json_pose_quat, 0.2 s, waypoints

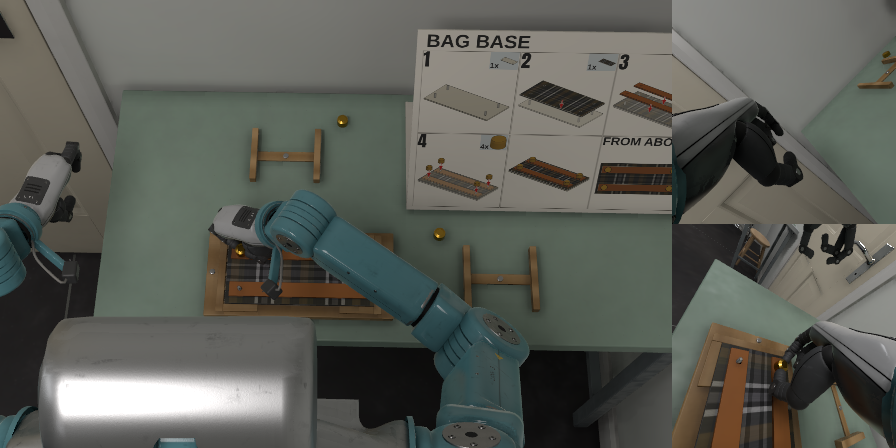R 448 37 21, 0 0 -100, 49 87 0, 5, tips 19 33 107, 19 60 109, 7 45 69. L 504 274 119, 41 -7 -91, -89 16 -42, 19, tips 17 -23 106, 17 -70 108, 6 -43 74. Base. Camera -52 -124 1310, 39 2 -92, 3 -100 -1
{"right": {"position": [0.448, 0.037, 0.021], "rotation": [0.001, -0.256, -0.967, -0.002], "gripper": 0.005, "thumb": [0.019, 0.033, 0.107], "index": [0.019, 0.060, 0.109], "middle": [0.007, 0.045, 0.069]}, "left": {"position": [0.504, 0.274, 0.119], "rotation": [0.139, -0.629, 0.747, -0.163], "gripper": 0.019, "thumb": [0.017, -0.023, 0.106], "index": [0.017, -0.070, 0.108], "middle": [0.006, -0.043, 0.074]}, "base": [0.000, 0.000, 0.000]}

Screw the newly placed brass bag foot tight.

{"right": {"position": [0.447, 0.038, 0.021], "rotation": [0.001, -0.256, -0.967, -0.001], "gripper": 0.007, "thumb": [0.021, 0.031, 0.106], "index": [0.018, 0.063, 0.108]}, "left": {"thumb": [0.017, -0.023, 0.107], "index": [0.017, -0.070, 0.107]}}
